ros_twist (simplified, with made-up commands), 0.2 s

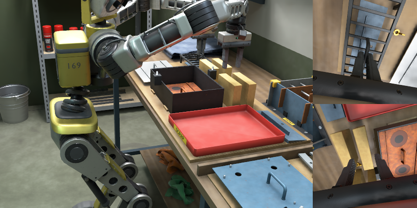R 495 -159 170, 0 0 -100, -100 -1 0, 44. L 542 225 98, 0 -1 -100, -100 -1 0, 8. Base. Camera -150 -1295 601, 27 86 -43, 96 -29 2

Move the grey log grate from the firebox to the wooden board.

right_twist: {linear: {x: 0.000, y: 0.000, z: 0.000}, angular: {x: 0.00, y: 0.00, z: 0.00}}
right_gripper: {position: 0.044}
left_twist: {linear: {x: -0.001, y: 0.000, z: -0.003}, angular: {x: 0.00, y: 0.00, z: 0.00}}
left_gripper: {position: 0.000}
cmd_vel: {linear: {x: 0.000, y: 0.000}, angular: {z: 0.00}}
